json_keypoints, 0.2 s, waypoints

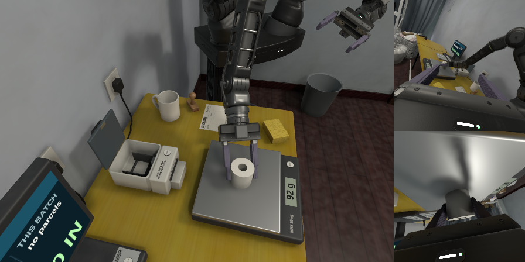R 640 -411 74, 74 -27 -62, 34 94 0, 63. L 421 41 293, 30 -95 -7, -90 -30 31, 110. Camera 934 -668 645, -64 27 -72, 40 92 -1
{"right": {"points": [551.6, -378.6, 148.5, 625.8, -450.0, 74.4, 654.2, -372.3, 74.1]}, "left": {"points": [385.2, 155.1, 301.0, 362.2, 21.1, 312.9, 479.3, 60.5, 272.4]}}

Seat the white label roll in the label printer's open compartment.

{"right": {"points": [545.4, -386.6, 192.4, 623.2, -453.8, 120.6, 644.0, -384.1, 114.9]}, "left": {"points": [385.4, 155.2, 300.9, 362.4, 21.2, 312.7, 479.5, 60.6, 272.3]}}
